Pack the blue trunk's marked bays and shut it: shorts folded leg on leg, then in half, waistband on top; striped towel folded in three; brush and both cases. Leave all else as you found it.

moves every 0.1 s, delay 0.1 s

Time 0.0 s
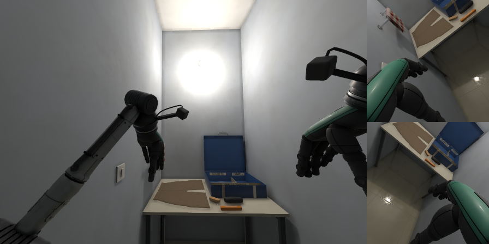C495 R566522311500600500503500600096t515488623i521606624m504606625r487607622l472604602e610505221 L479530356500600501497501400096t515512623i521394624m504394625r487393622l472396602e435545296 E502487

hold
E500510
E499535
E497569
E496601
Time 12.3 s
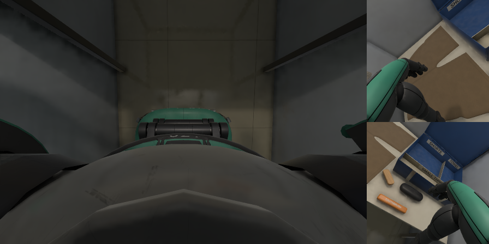C596 R564476298500600499501501600096t515488623i521606624m504606625r487607622l472604602e613473222 L476484341499600500500500400096t515512623i521394624m504394625r487393622l472396602e418493292 E500569

R500499498
L500502500500500500500
L500503502
hold
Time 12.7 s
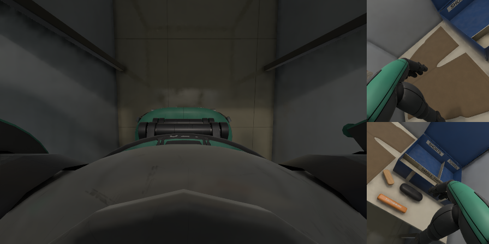C596 R564475297500600500501500600096t515488623i521606624m504606625r487607622l472604602e613473222 L476482341500600501499501400096t515512623i521394624m504394625r487393622l472396602e418492292 E500569

E500488
E500462
E500428
E500395
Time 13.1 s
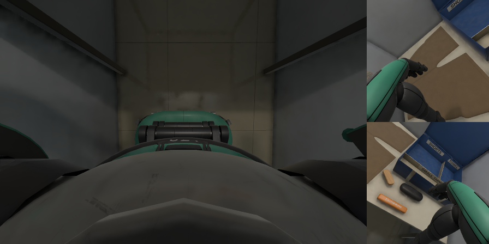C593 R564475296500600500501500600096t515488623i521606624m504606625r487607622l472604602e613473221 L476483340500600501499501400096t515512623i521394624m504394625r487393622l472396602e418493291 E500566

E500375
E500370
E500383
E500413
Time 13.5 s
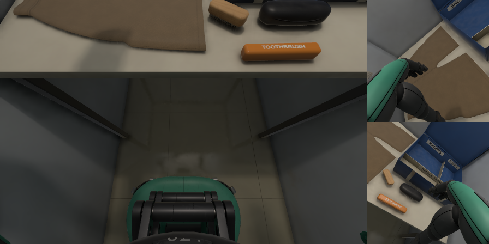C566 R563480286500600500500500600096t515488623i521606624m504606625r487607622l472604602e614478211 L476488329500600501500501400096t515512623i521394624m504394625r487393622l472396602e418497280 E500540

hold
hold
hold
hold
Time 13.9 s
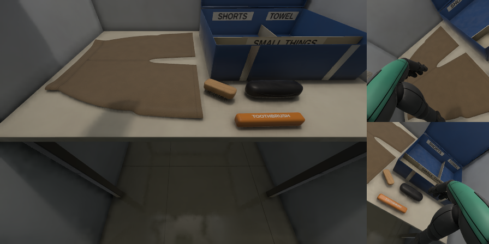C549 R563485281500600500500500600096t515488623i521606624m504606625r487607622l472604602e614484206 L476493324500600500500500400096t515512623i521394624m504394625r487393622l472396602e417503275 E500523

hold
hold
hold
R509511502t500504501i500496501m500496500r500496500l500497502 L496507507500500501500t500496501i500504501m500504500r500505500l500503502e494500497
R517522505t500510501i500490501m500490500r500490500l500493504 L492514515500500502500t500490501i500510501m500510500r500510500l500507504e489500495
